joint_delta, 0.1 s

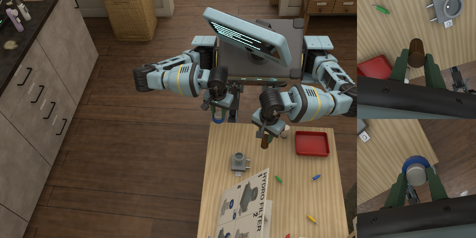R joints 152 42 -83 125 118 -98 -76, 383 -153 142, 1 0 -100, -31 -95 0, 35. L joints 146 16 -81 88 108 -105 41, 502 37 167, 0 1 -100, -57 -82 -1, 28. Torso joints 241. Base. Camera 1196 -64 1235, -57 -19 -80, -16 98 -12

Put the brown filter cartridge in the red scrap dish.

R500500500500500500500466 L506597494603527505508472 B500500500
